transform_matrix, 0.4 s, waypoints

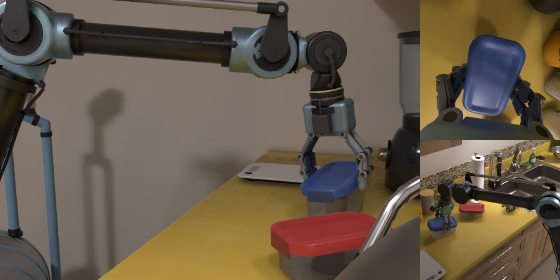R 558 724 73, 3 16 -99, 87 49 11, 96. Camera 1247 146 304, -90 40 -17, 40 91 -1
matrix: -0.499 0.866 0.032 0.558 0.857 0.489 0.161 0.724 0.124 0.108 -0.986 0.073; gripper: 0.096

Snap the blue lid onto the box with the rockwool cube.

matrix: -0.502 0.863 0.055 0.560 0.863 0.496 0.094 0.731 0.054 0.095 -0.994 0.068; gripper: 0.087
